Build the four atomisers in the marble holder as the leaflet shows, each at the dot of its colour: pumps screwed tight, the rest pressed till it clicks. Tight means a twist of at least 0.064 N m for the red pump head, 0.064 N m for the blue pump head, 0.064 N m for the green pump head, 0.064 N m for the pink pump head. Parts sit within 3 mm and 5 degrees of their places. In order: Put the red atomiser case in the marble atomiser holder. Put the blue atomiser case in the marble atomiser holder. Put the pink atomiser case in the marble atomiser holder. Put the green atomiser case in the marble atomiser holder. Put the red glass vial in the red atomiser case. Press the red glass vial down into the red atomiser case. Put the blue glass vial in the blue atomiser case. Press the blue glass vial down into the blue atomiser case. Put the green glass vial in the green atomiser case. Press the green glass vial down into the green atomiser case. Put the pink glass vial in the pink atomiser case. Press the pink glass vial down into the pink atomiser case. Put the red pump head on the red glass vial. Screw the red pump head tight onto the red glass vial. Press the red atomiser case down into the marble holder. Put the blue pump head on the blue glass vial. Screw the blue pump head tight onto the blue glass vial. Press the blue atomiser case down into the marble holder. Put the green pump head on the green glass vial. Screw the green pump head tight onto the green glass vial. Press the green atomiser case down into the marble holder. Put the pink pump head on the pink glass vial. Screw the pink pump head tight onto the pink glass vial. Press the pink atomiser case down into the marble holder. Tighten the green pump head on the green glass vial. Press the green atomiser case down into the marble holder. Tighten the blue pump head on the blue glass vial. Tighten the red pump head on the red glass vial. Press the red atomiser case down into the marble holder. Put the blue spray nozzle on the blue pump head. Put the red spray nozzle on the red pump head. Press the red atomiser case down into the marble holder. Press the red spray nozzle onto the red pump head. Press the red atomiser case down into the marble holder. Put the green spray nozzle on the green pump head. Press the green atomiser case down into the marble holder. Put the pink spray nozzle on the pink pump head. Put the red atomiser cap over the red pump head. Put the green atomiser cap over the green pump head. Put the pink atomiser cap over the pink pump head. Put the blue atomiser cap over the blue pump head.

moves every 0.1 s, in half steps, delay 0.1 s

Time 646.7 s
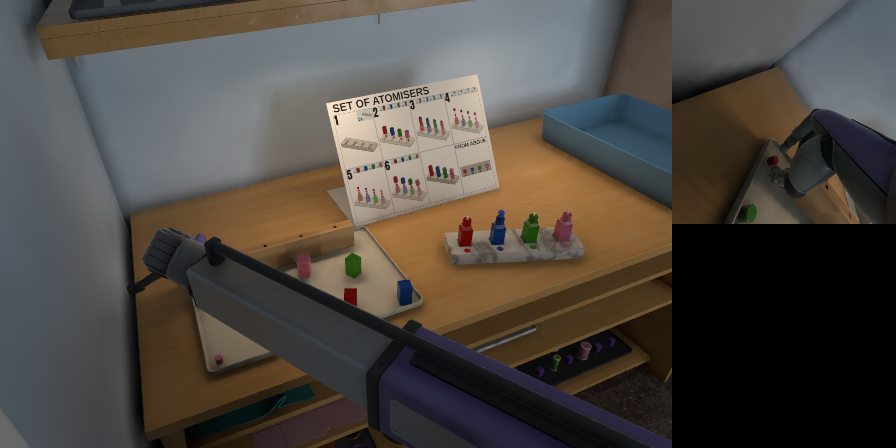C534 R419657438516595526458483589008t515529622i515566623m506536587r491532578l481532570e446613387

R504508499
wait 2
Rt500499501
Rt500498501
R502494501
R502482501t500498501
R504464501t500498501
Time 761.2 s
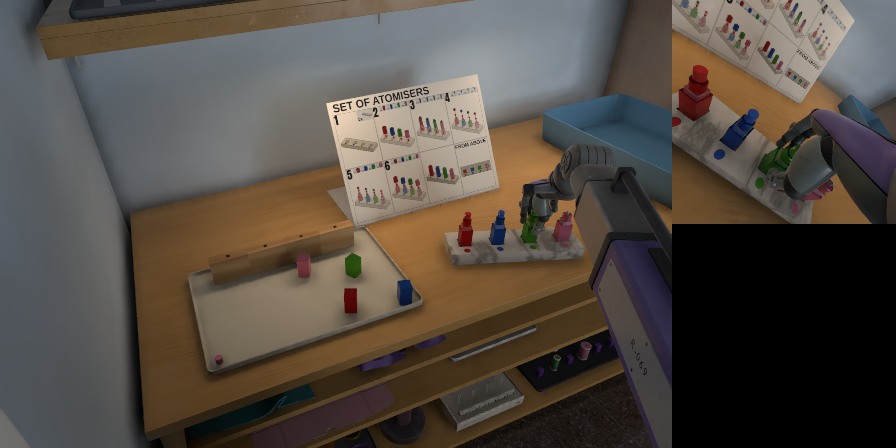C534 R597648458500600500496500600030t516525622i524571623m506569623r492532578l482532570e598600406

Rt500504500i500497500m500494500
R501498498t500499500i500497500m500499499
Rt500499500i500497500m500500499
Ri500497500
Ri500496500
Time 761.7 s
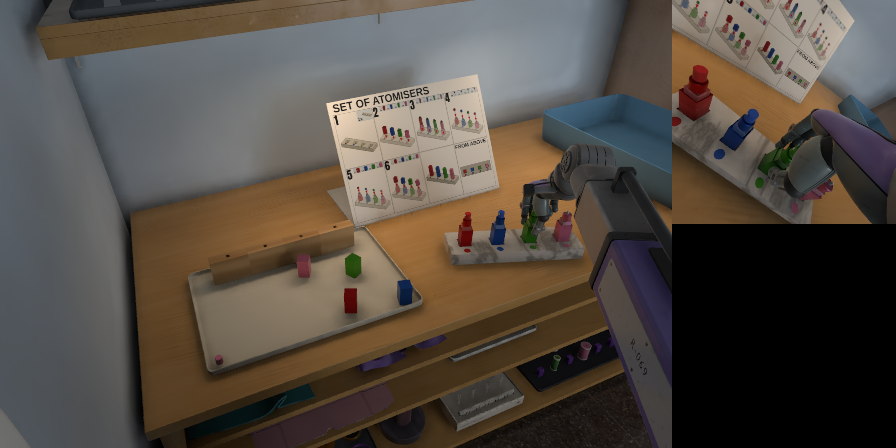C534 R597648458500600500496500600023t515527622i524566623m506564623r492532578l482532570e598600406

hold
hold
Rt501511497i499497499m500496498r500499499l501500500
Rt502520494i499493498m500492497r500499496l501500497
Rt503526490i498489497m500488495l502499496
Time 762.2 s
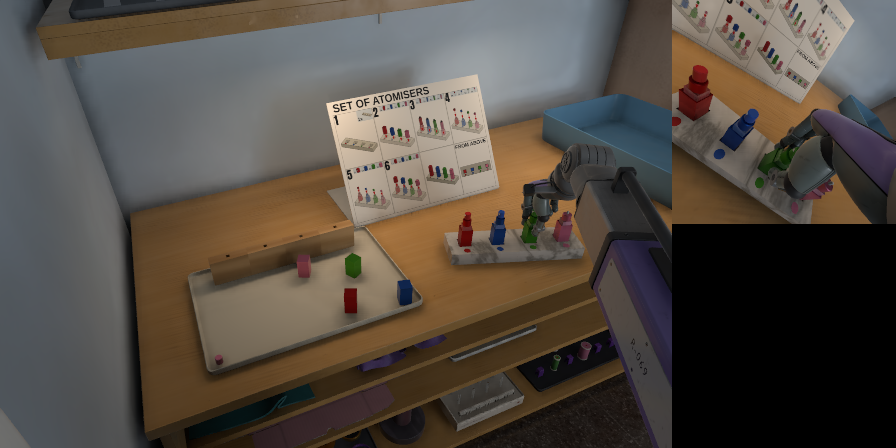C534 R597648458500600500496500600022t515527622i524563623m506564622r492531578l482532570e598600406

Rt502523491i498488496r500499496
Ri498487496m499488495r500499496l502499496
Rr500499496l501499496
Ri499487497r500499496l501499496
Rr500499496l501499496
